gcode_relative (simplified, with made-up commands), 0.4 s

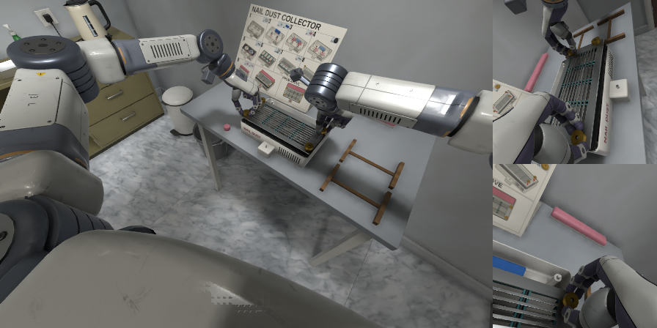R 621 -25 94, 1 1 -100, 85 -53 1, 17, tips 16 31 124, 24 63 125, 6 62 126, -10 43 56, -22 42 51. L 605 234 95, 1 -2 -100, -31 95 -2, 16, tips 17 -30 124, 23 -61 125, 6 -63 125, -10 -43 58, -22 -41 52. Base. Head 23 54. Camera 117 29 520, 54 23 -81, 39 -92 0

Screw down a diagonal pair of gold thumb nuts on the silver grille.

T1 G91 G1 X2.6 Y0.9 Z0.6 A0.5 B0.6 C-45.9 S2.1
T1 M100 (thumb) -0.2 1.6 -0.2
T2 G91 G1 X0.8 Y1.9 Z0.1 A0.6 B0.3 C-45.5 S1.2
T2 M100 (thumb) 0.0 -1.1 -0.1
T2 M100 (middle) 0.0 0.1 1.0
T2 M100 (little) -0.4 0.2 -2.0
